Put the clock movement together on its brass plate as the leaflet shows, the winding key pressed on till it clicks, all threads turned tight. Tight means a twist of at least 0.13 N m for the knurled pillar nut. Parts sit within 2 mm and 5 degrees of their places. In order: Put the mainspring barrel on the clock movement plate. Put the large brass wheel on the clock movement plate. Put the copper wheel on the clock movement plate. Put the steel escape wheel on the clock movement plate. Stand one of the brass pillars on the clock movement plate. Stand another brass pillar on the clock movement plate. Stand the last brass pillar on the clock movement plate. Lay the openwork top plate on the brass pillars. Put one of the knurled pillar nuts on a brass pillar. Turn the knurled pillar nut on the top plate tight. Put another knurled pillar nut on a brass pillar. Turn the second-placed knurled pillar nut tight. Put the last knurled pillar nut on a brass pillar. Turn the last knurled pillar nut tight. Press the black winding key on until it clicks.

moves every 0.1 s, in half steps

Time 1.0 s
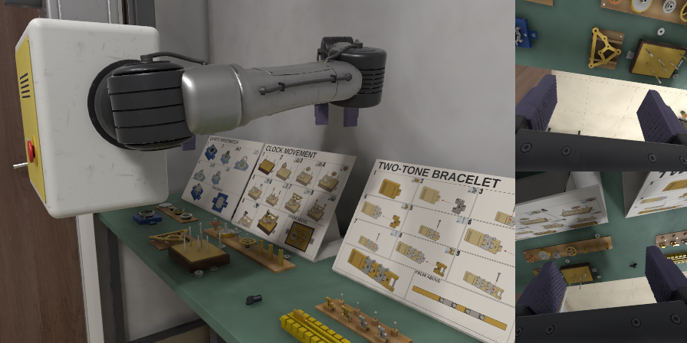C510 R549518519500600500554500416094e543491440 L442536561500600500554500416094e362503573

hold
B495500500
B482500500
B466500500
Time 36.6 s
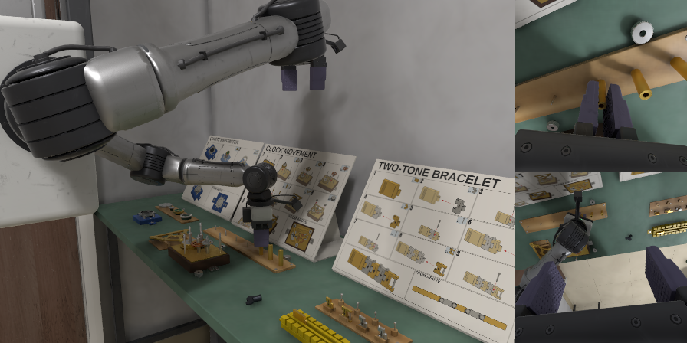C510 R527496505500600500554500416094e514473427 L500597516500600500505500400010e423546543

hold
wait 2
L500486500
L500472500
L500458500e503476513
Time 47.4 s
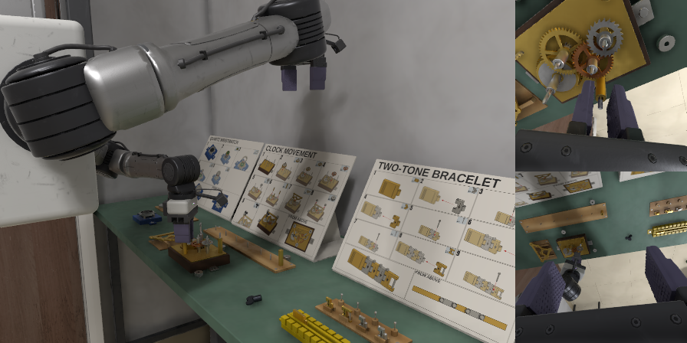C510 R527496505500600500554500416094e514473427 L451589507500600500488500401019e386543557

L501456502
L510458499500498500500
L523468496500496500508
L547484490500492500500
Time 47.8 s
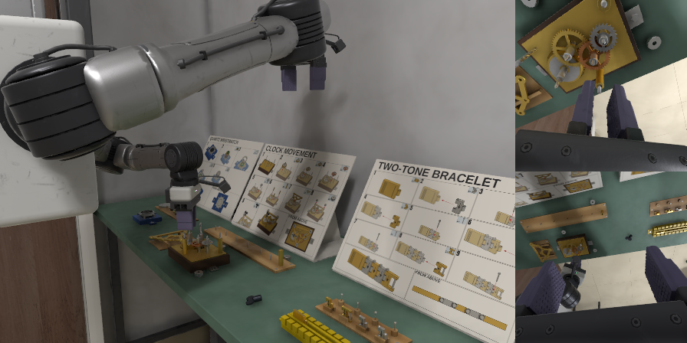C510 R527496505500600500554500416094e514473427 L454581507500600500490500401019e389540558

L570494489500488500500
L589498486500486500500
L599500483500484500500e590508472
L602504483500484500500
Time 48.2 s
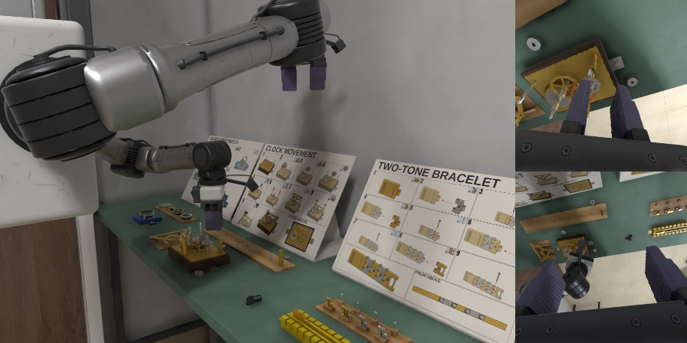C510 R527496505500600500554500416094e514473427 L471581504500600500499500400027e406542553

L599508483500484500500
L593512485502484499500
L586518486500486497500
L582524487499488498500
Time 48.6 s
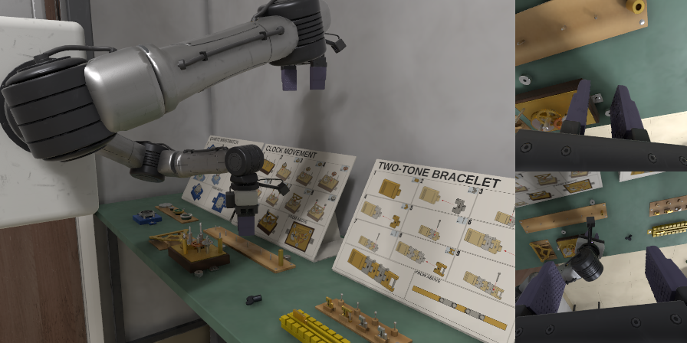C510 R527496505500600500554500416094e513473427 L491583501500600500511500401027e422544545

L580528488500488500500
L579528487502486499500
L572528488502488499500
L554522492500492497500
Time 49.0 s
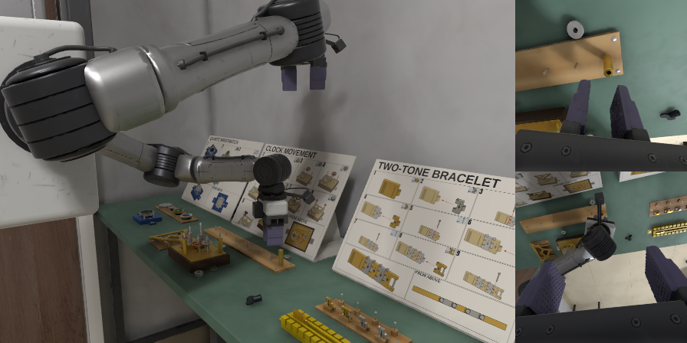C510 R527496504500600500554500416094e514473427 L507589498499600500520500402027e435545535

L536514495500494497500
L517508498
hold
L500500500500500500500
L498500501
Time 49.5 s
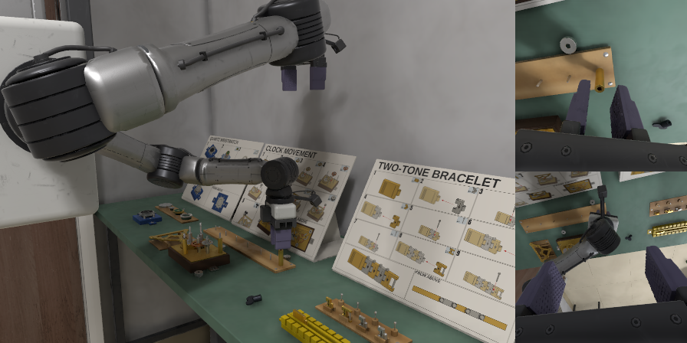C510 R527496505500600500554500416094e514473427 L512591497500600500522500403027e438546531

L500502503
L501512502
L501524502
L501528502
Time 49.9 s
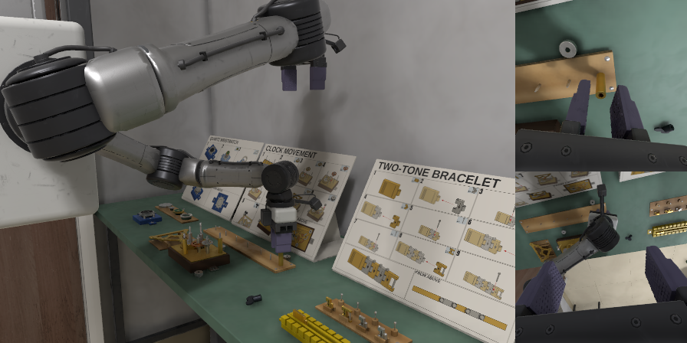C510 R527496505500600500554500416094e514473427 L512594498500600500522500403027e438547531

L500526500500500500473
L500518500
L500510500
hold
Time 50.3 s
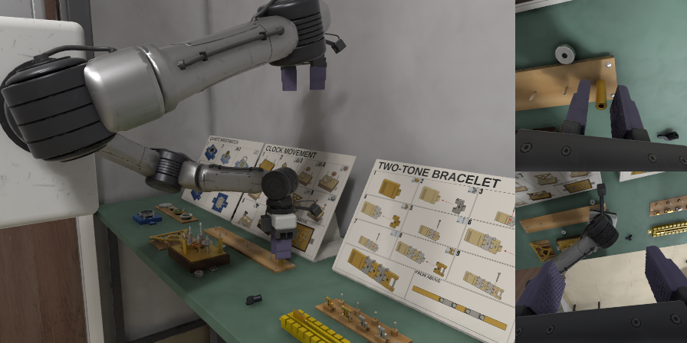C510 R527496505500600500554500416094e514473427 L512597498500600500523500403027e437548530

hold
hold
hold
hold
hold
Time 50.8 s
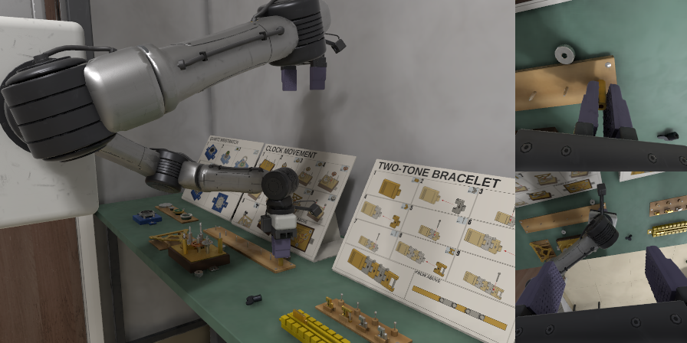C510 R527496505500600500554500416094e514473427 L512597498500600500523500403010e437548530

L500486500
L500470500
L500456500e506476510
L498452501
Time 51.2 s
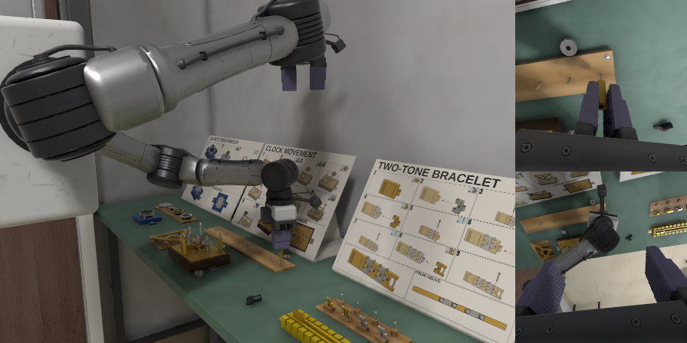C510 R527496505500600500554500416094e514473427 L512590498500600500522500403010e438546531

L488452508
L473456518
L448462532
L427468545
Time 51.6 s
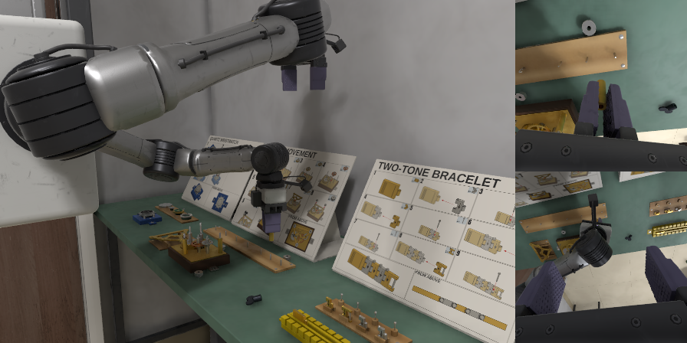C510 R527496504500600500554500416094e514473427 L507582501501600500522500403010e433542538

L416470552
L411468553
L410470555
L410476555e411480553
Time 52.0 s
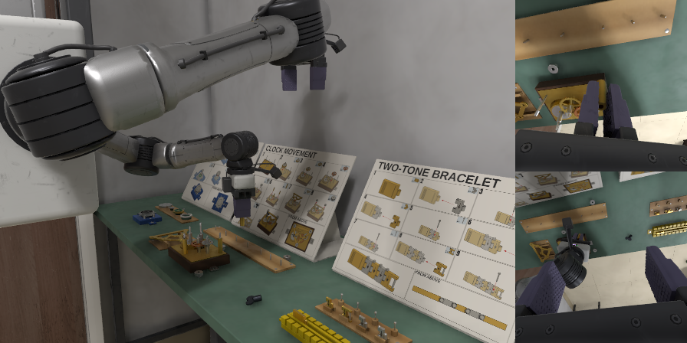C510 R527496505500600500554500416094e514473427 L486575514501600500523500403010e416541550

L408486556e406478547
L408492556
L410498555
L417500551
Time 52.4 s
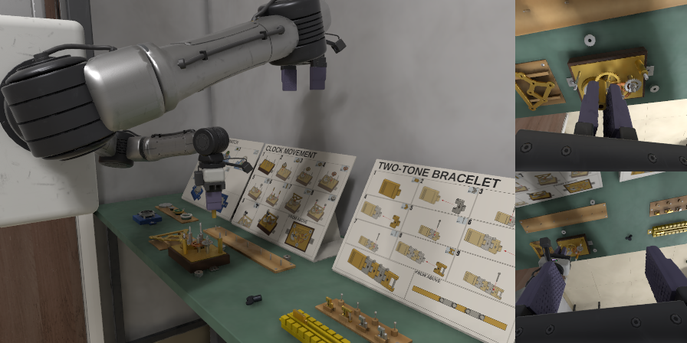C510 R527496505500600500554500416094e514473427 L469573524501600500523500403010e395536559

L435506541
L457512527
L478522514
L493526504
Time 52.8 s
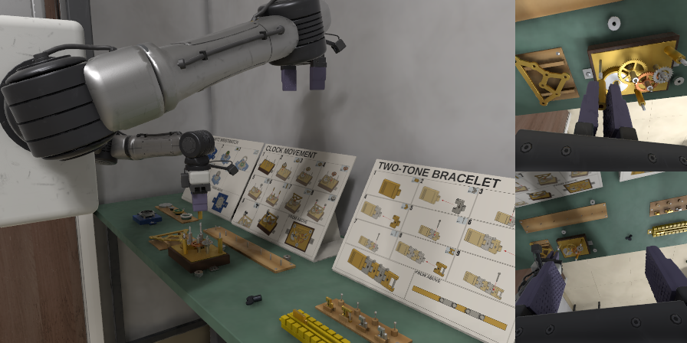C510 R527496505500600500554500416094e514473427 L458576531500600500523500403010e383534561

L500524500
L503516500
L501508502
hold
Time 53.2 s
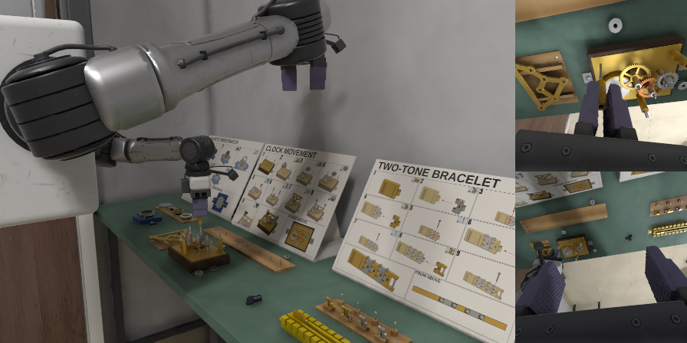C510 R527496505500600500554500416094e514473427 L458580531500600500522500403010e382536561

hold
hold
L500512500
L500528500
L499544498
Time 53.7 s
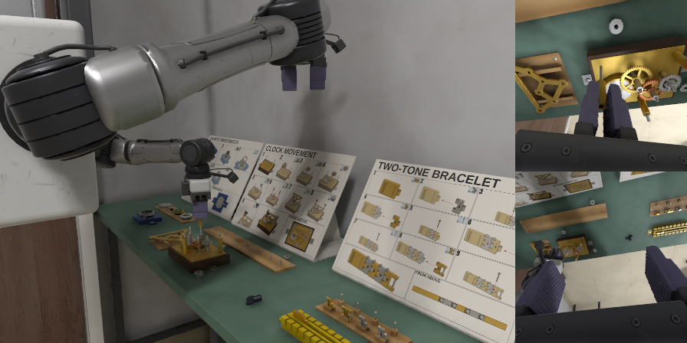C510 R527496505500600500554500416094e514473427 L458583531500600500523500403010e382537560

L499552498
L500544500
L500532500500500500510
L500516500500500500508
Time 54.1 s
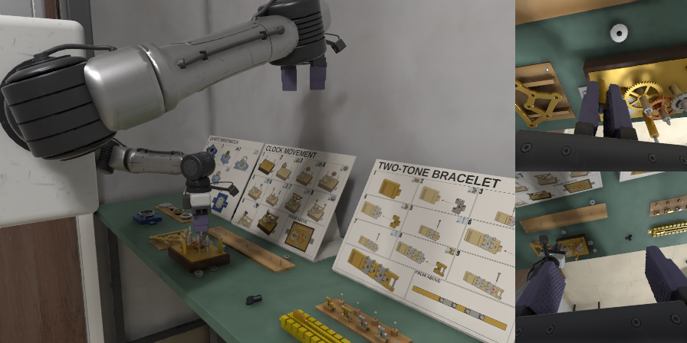C510 R527496504500600500554500416094e514473427 L458592531500600500523500403010e382540559

L500506500
hold
hold
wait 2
L500488500
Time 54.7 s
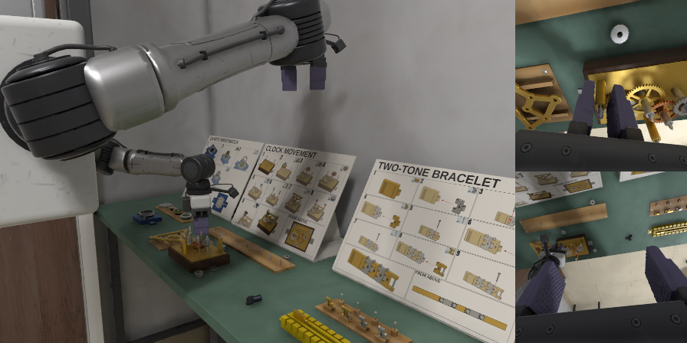C510 R527496505500600500554500416094e514473427 L458592531500600500523500403018e382541559

L500474500
L498462501
L498456501
L495458507500498503500
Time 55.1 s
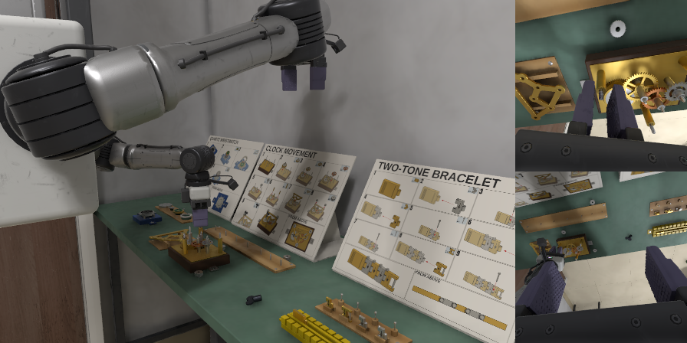C510 R527496505500600500554500416094e514473427 L458585531500600500523500403018e382538560

L486466515498494504500
L468480533497488508500
L451494553496482514500
L439508567495476518500e450470509
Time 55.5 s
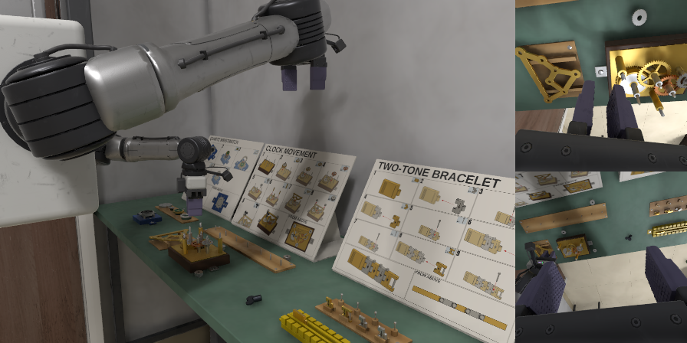C510 R527496504500600500554500416094e514473427 L452581538494600498531500405018e376534561

L436518569493474519500
L439532564493476517500
L445544556493478514500
L451550548493482514500
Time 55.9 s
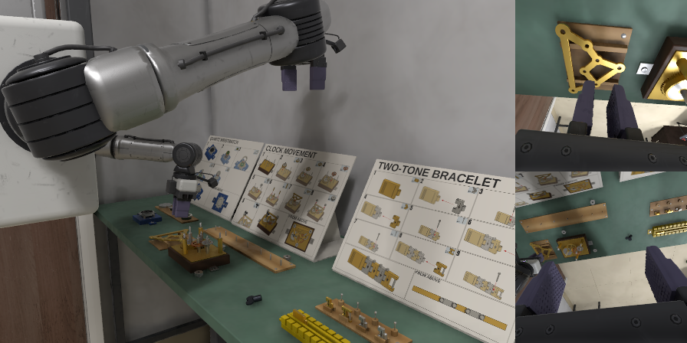C510 R527496505500600500554500416094e514473427 L440586550484598491545500411018e366530562

L459550544495484512500
L471540533497488508500
L480526523497492505500
L489514512
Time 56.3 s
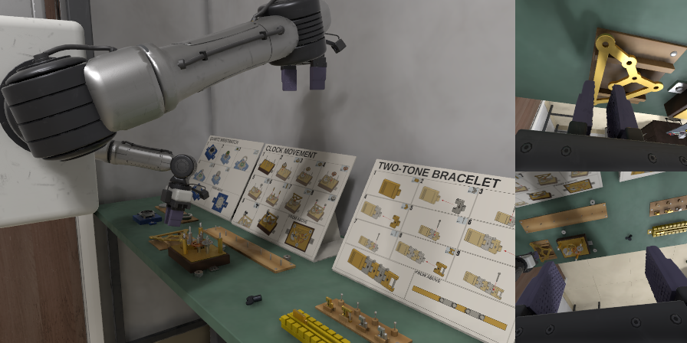C510 R527496505500600500554500416094e514473427 L432595559477596485555500417018e363531561

hold
hold
hold
L500508500
L500520500
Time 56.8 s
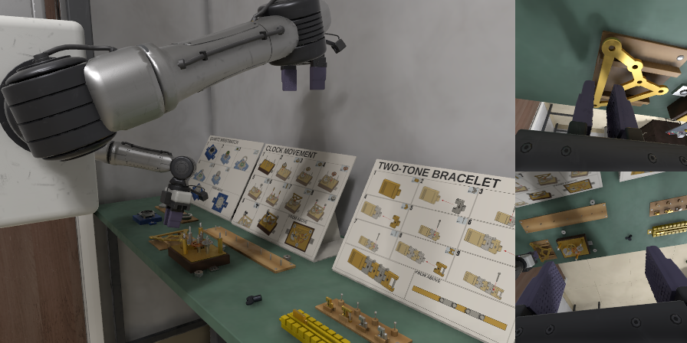C510 R527496505500600500554500416094e514473427 L432596559477596485556500417018e363531561

L500526500
L500522500500500500482
L500514500
L500508500
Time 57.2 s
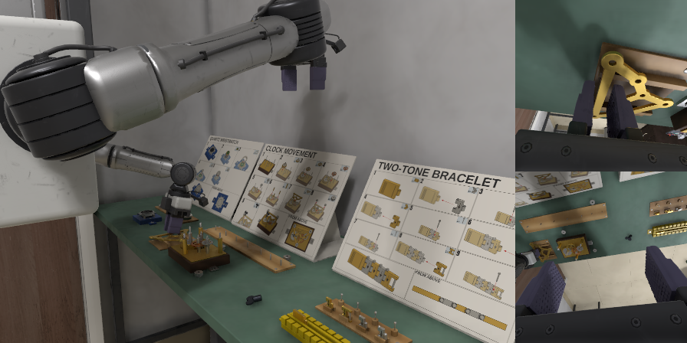C510 R527496504500600500554500416094e514473427 L431601559477596485556500417018e364533561

hold
hold
hold
hold
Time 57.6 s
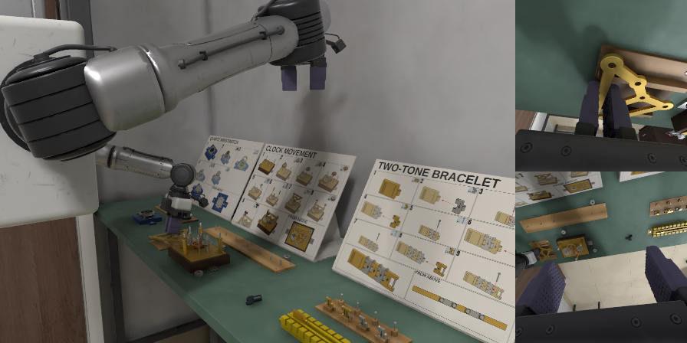C510 R527496505500600500554500416094e514473427 L431602559477596485555500417009e364533561

hold
hold
L500484500
L502470499
L508460493500508500500
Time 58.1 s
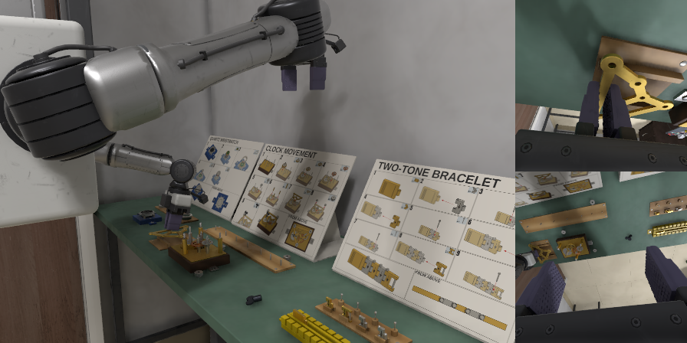C510 R527496505500600500554500416094e514473427 L432598559477596485555500416009e364532561

L514458485500518500500
L529458467500536500500
L542460450500554500500
L552462438500566500500
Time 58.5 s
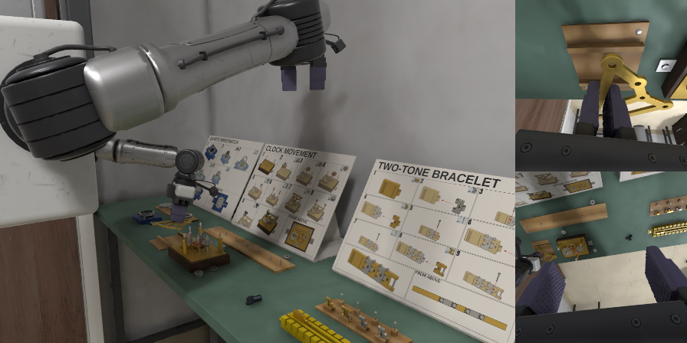C510 R527496505500600500554500416094e514473427 L438589551474596493527500404009e369532562

L555460436500570500500e568506502
L556460433498572501500e572504501
L557462434498572501500e578502498
L558474433500572500500e582492497
